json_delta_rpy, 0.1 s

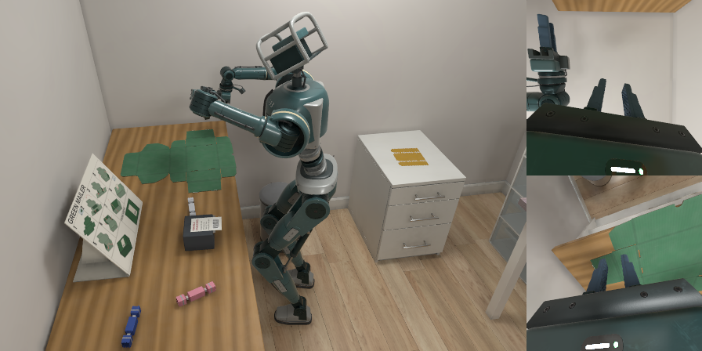R 431 -387 152, 12 4 -99, -23 97 1, 25. L 504 -206 319, 52 -79 -32, 84 42 33, 30. Base. Camera -89 1559 1119, 13 -81 -56, -99 -16 -1

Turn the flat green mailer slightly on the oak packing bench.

{"right": {"position": {"x": 9.7, "y": 7.1, "z": -5.2}, "rotation": {"roll": 0.1, "pitch": -0.6, "yaw": 0.2}, "grip": 0.17}, "left": {"position": {"x": -0.6, "y": 14.8, "z": -22.2}, "rotation": {"roll": 0.4, "pitch": 9.5, "yaw": 7.5}, "grip": 0.19}}
